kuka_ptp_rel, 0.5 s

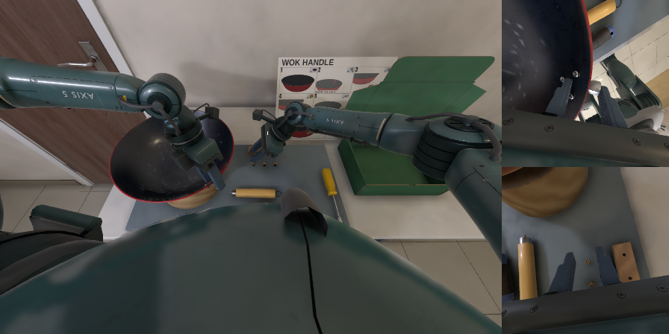R joints 77 9 -104 65 -63 48 -61, 489 88 875, -13 56 -82, 98 21 0, 31. L joints 97 59 -106 132 -79 67 40, 298 148 990, -16 -30 -94, -45 -83 34, 41. Torso joints 449. Base. Head 12 55. Camera 100 15 1365, 56 12 -82, 21 -98 0

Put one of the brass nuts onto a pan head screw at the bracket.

R: PTP_REL {A1 -1.44, A2 -0.59, A3 -0.63, A4 -1.18, A5 -0.83, A6 -0.97, A7 -0.48}
R: GRIP(15.3)
L: PTP_REL {A1 0.03, A2 0.01, A3 0.04, A4 -0.03, A5 0.08, A6 0.05, A7 -0.04}
L: GRIP(40.0)
